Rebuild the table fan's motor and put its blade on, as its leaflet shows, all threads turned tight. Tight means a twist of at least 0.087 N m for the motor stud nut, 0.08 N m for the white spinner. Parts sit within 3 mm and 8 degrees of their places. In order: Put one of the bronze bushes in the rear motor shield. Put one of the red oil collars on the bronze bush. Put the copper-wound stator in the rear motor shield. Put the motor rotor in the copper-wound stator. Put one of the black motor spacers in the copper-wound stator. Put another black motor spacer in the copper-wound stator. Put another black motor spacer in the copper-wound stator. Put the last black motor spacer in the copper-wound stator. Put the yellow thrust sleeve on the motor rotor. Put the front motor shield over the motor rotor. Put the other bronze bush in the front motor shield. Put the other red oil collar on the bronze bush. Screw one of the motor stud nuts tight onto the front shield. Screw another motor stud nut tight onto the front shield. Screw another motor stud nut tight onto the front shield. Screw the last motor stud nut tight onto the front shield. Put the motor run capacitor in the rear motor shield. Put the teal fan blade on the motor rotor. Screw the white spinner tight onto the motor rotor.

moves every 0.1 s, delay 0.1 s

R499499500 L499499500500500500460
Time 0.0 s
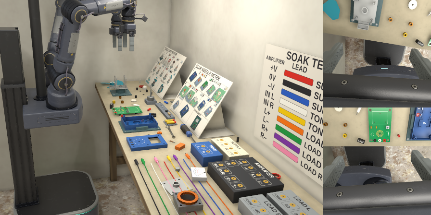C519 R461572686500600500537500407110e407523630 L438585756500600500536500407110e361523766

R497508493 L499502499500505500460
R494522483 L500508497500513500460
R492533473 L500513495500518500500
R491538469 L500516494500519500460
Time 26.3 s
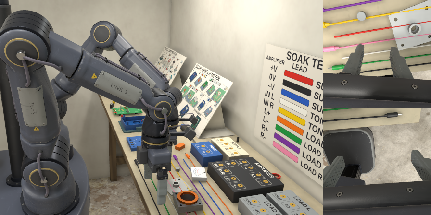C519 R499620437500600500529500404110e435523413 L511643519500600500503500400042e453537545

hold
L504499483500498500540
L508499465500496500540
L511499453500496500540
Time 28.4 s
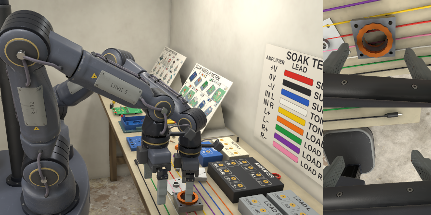C519 R499620437500600500529500404110e435523413 L524645472500600500498500400092e466555515

L500499501500519500500
L499499501500519500500
L499500501500518500500
L500499501499518500500
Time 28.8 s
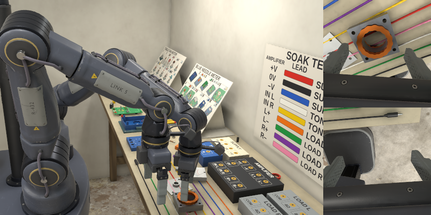C519 R499620437500600500529500404110e435523413 L525645473500600500470500404092e467556517

L500499501500519500500
L499499501500519500500
L499500501500518500500
L500500501500518500500
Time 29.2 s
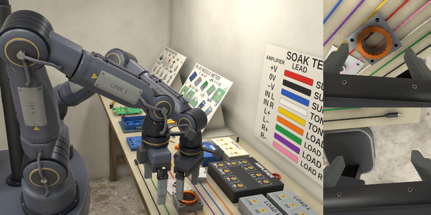C519 R499620437500600500529500404110e435523413 L525645473500600500445500417092e468557518

L500500501500519500500
L499499501500519500500
L499499501500519500500
L499500501500519499500
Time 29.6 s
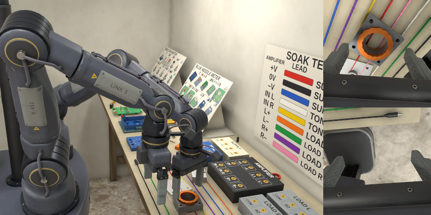C519 R499620437500600500529500404110e435523413 L525645473500600500423500436092e469558520

L500500501499518500500
L500499501499518500500
L500500502500518500500
L499501501500517500500
